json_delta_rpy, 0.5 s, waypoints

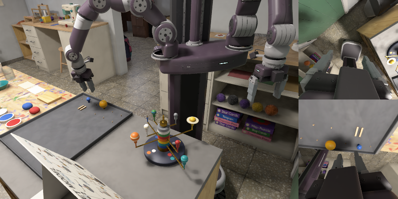R -25 -596 122, -20 11 -97, -42 -91 -2, 38. L 395 118 218, 0 0 -100, 0 -100 0, 94. Base. Camera 990 -377 621, -85 9 -51, 14 99 -6

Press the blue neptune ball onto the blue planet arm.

{"right": {"position": {"x": -48.0, "y": -30.6, "z": -50.1}, "rotation": {"roll": 0.1, "pitch": 1.3, "yaw": 0.0}}, "left": {"position": {"x": -0.1, "y": 0.3, "z": -0.1}}}
